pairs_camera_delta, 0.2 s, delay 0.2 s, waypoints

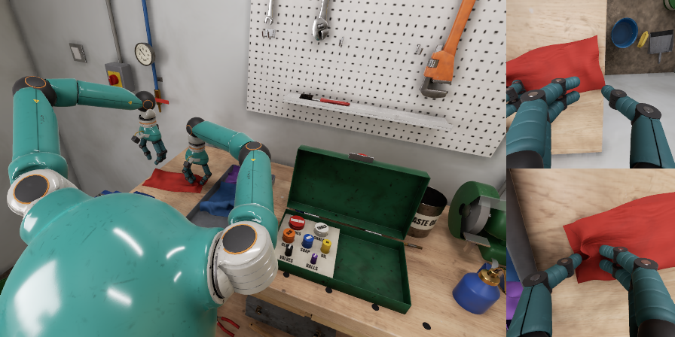R -225 46 1071, -11 82 56, -95 -25 18, 24, tips 0 -21 146, 12 20 147, -12 20 147. L -396 -41 1061, -7 82 56, -89 -31 33, 30, tips 0 24 146, 12 -23 147, -12 -23 147. Base. Camera 665, 5 -83 -55

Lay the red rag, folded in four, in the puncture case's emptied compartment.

R: position x=+5 y=-25 z=-20 rotation rx=-0.2 ry=+0.7 rz=-0.5 grip=+5 thumb thumb_x=+0 thumb_y=-2 thumb_z=+0 index index_x=+0 index_y=+2 index_z=+0 middle middle_x=+0 middle_y=+2 middle_z=+0 | L: position x=+10 y=-8 z=-2 rotation rx=-0.9 ry=+7.3 rz=+5.3 grip=+1 thumb thumb_x=+0 thumb_y=+0 thumb_z=+0 index index_x=+0 index_y=+0 index_z=+0 middle middle_x=+0 middle_y=+1 middle_z=+0 | base forward=+0 left=+0 turn_left=+0.0
